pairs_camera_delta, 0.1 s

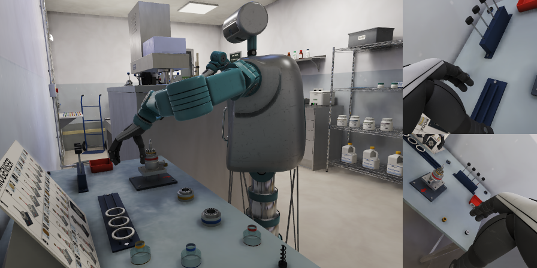R 12 -204 1394, 3 98 18, -89 11 -44, 96, tips 15 -12 123, 21 106 124, 4 106 125. L -249 92 921, 3 98 17, 100 -1 -9, 75, tips 15 -2 124, 24 -92 126, 6 -92 125. Base. Camera 393, -3 -98 -18

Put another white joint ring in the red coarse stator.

R: position x=+0 y=+0 z=+0 rotation rx=+0.1 ry=+0.0 rz=+0.0 thumb thumb_x=+0 thumb_y=+0 thumb_z=+0 index index_x=+0 index_y=+0 index_z=+0 middle middle_x=+0 middle_y=+0 middle_z=+0 | L: position x=-9 y=+42 z=-44 rotation rx=-0.4 ry=-12.8 rz=-2.3 grip=+1 thumb thumb_x=+0 thumb_y=+0 thumb_z=+0 index index_x=+0 index_y=+0 index_z=+0 middle middle_x=+0 middle_y=+0 middle_z=+0
